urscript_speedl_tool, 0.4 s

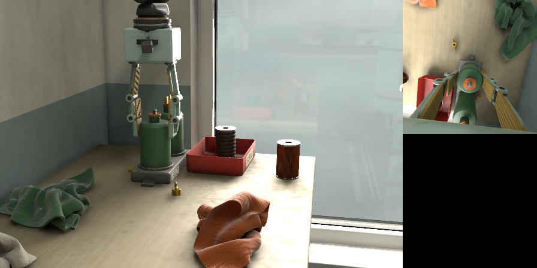R -116 304 1304, 0 100 -1, -97 0 23, 76. Base. Camera 436, 0 24 97, 100 0 0

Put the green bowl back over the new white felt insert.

speedl(in_tool([0.001, -0.002, 0.002, 0.01, 0.00, 0.00]), a=5)
rq_move(125)
set_base([0.000, 0.000, 0.000])
